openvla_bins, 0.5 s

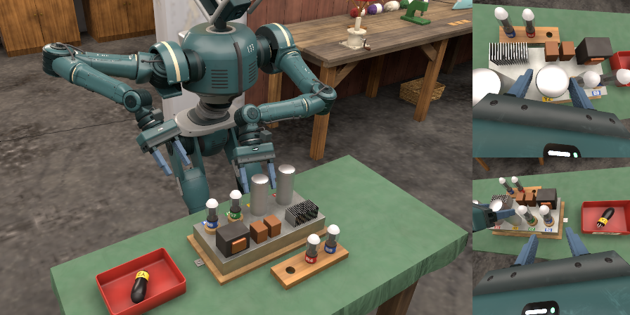R -161 23 1143, 51 86 -1, -68 40 -62, 55. L 67 84 1198, 17 98 -10, -96 14 -23, 70. Base. Camera 879, 1 -84 -55

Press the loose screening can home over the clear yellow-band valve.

128 128 128 128 128 128 128 123 53 127 128 128 128 161 128 128 128
